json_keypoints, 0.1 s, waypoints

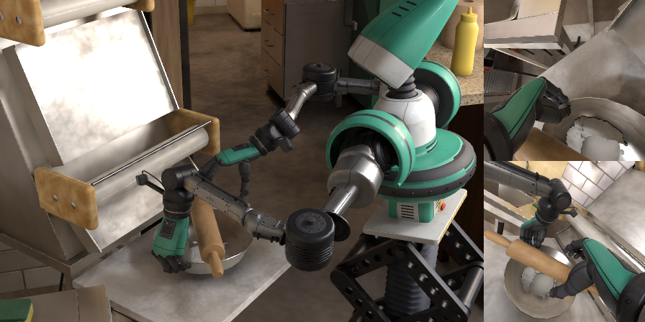R 357 334 1030, 13 32 -94, 71 63 32, 85, tips 15 -3 124, 21 96 125, 4 96 125, -13 97 122, -27 97 106. L 392 490 918, 0 -43 -90, -1 -90 43, 0, tips 14 -39 124, 21 -52 125, 4 -54 125, -13 -48 122, -27 -50 109. Camera -403 1542 1842, 45 -77 -45, -86 -50 0
{"right": {"points": [341.1, 295.3, 1142.2, 319.8, 301.2, 1013.2, 394.5, 366.7, 1046.3], "thumb": [14.8, -3.4, 124.4], "index": [20.9, 96.5, 125.4], "middle": [3.9, 96.3, 125.2], "ring": [-12.8, 96.7, 121.8], "little": [-27.4, 97.3, 105.8]}, "left": {"points": [391.1, 541.1, 1026.8, 391.6, 480.5, 922.7, 391.7, 498.6, 914.1], "thumb": [14.5, -39.5, 124.2], "index": [21.1, -52.0, 125.3], "middle": [3.6, -53.7, 125.1], "ring": [-12.5, -48.2, 122.1], "little": [-27.2, -49.5, 109.5]}}

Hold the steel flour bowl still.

{"right": {"points": [311.6, 263.5, 1160.1, 290.4, 266.8, 1031.0, 364.5, 332.9, 1062.6], "thumb": [14.8, -3.3, 124.5], "index": [20.9, 96.7, 125.4], "middle": [3.9, 96.5, 125.2], "ring": [-12.7, 95.9, 121.6], "little": [-27.4, 97.4, 105.7]}, "left": {"points": [390.9, 541.3, 1028.6, 391.5, 479.8, 925.0, 391.6, 500.0, 915.4], "thumb": [14.4, -36.9, 124.3], "index": [21.4, -54.7, 125.3], "middle": [3.6, -56.3, 125.3], "ring": [-12.6, -51.4, 122.1], "little": [-27.2, -52.5, 109.5]}}
